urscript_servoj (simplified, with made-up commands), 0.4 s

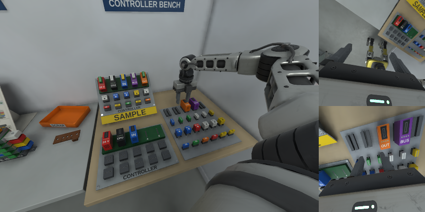R joints 109 68 -121 83 -81 77 30, 452 -455 105, 0 0 -100, -31 -95 0, 46. L joints 158 30 -123 84 -36 106 -136, 364 174 472, 0 0 -100, 0 -100 0, 110. Torso joints 395. Base. Head -36 38. Camera 110 -50 475, 64 -46 -62, -58 -81 0
right: servoj([1.8937, 1.1929, -2.1119, 1.4428, -1.4189, 1.3501, 0.5155])
right: rq_move(148)
left: servoj([2.7587, 0.5178, -2.1472, 1.4591, -0.6254, 1.8442, -2.3741])
left: rq_move(0)
set_torso([0.395])
set_base([0.000, 0.000, 0.0000])
set_head([-0.6230, 0.6706])

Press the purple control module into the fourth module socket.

right: servoj([1.8166, 1.1997, -2.0778, 1.1304, -1.3725, 1.3602, 0.2024])
